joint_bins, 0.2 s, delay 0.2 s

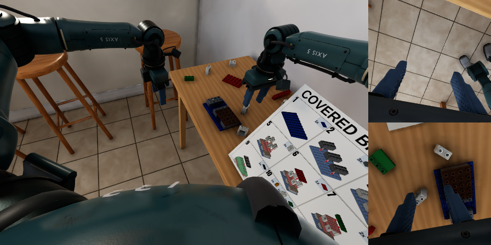R joints 94 5 -107 52 -76 78 3, 583 -34 121, 1 2 -100, -68 74 1, 44. L joints 95 51 -105 91 -87 79 -3, 500 287 111, -1 0 -100, -67 -74 0, 69. Torso joints 352. Base. Head 22 50. Camera 100 28 515, 59 24 -77, 37 -93 0

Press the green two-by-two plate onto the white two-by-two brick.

137 152 129 141 127 134 114 103 128 128 128 128 128 128 128 161 128 128 128 128 128 128
